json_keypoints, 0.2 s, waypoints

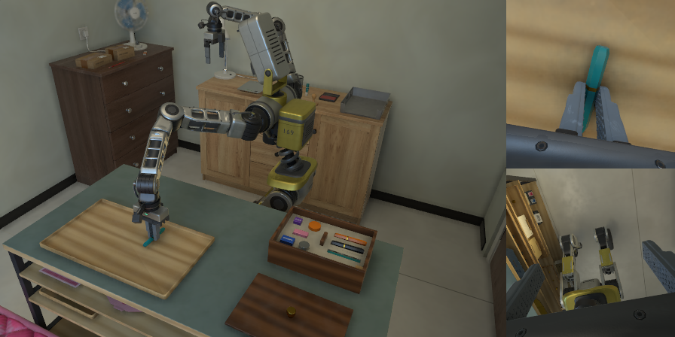R 390 -103 1246, 0 0 -100, 0 -100 0, 110. L 177 669 852, 0 0 -100, 100 -3 0, 14. Base. Camera -554 1466 1747, 36 -78 -51, -90 -44 4
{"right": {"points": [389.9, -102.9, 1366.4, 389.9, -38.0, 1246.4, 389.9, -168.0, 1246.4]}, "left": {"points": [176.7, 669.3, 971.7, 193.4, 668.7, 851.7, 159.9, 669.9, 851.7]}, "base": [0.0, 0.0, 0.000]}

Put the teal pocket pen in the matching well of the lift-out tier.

{"left": {"points": [176.7, 669.2, 978.7, 186.7, 669.0, 858.7, 166.7, 669.7, 858.7]}}
